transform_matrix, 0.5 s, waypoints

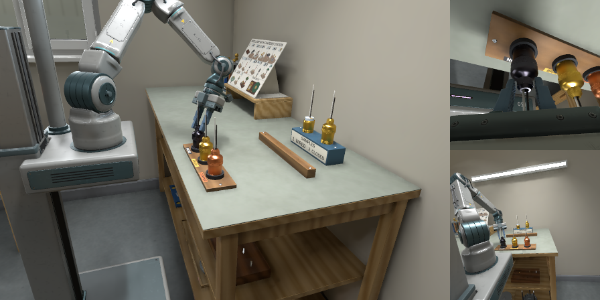R 390 20 100, -44 -23 -87, 47 -88 0, 31. Base. Camera 155 -950 432, 30 87 -39, 95 -32 2
matrix: 0.764 0.473 -0.439 0.390 0.411 -0.881 -0.234 0.020 -0.497 -0.002 -0.868 0.100; gripper: 0.031
base: 0.000 0.000 0.000

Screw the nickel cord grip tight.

matrix: -0.031 0.999 0.021 0.389 0.869 0.037 -0.494 0.020 -0.494 0.003 -0.869 0.099
